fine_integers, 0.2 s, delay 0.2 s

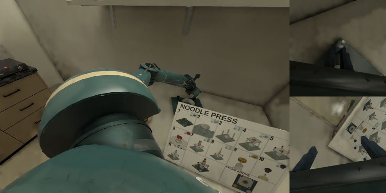R 407 -91 362, 0 0 -100, 0 100 0, 110. L 652 479 75, 64 2 -77, 4 -100 0, 12. Base. Head 66 42. Camera 62 77 590, 30 69 -66, 92 -40 0
40665,-9075,36155,19,31403,3,11000,65242,47855,7505,-29423,-560,-10712,1249,0,0,0,11594,7263

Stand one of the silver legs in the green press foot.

40699,-9067,36140,20,31412,-5,11000,65219,47819,7359,-29515,-604,-10682,2549,16,-3,-1,11592,7263
